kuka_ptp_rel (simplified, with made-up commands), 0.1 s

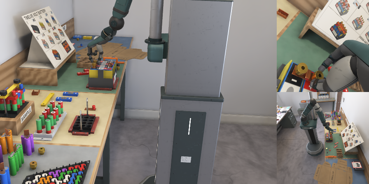R joints -74 35 125 -18 -1, 183 479 954, 1 0 -100, 27 96 1, 12, tips 16 27 124, 16 63 125, 7 45 71. Torso joints 746. Base. Camera -1415 192 1431, 93 3 -37, 5 -100 4

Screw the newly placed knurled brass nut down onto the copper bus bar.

GRIP(13.7)
SET_thumb({thumb_x -5.4, thumb_y 1.2, thumb_z -0.2})
SET_index({index_x 4.7, index_y -1.1, index_z 0.0})
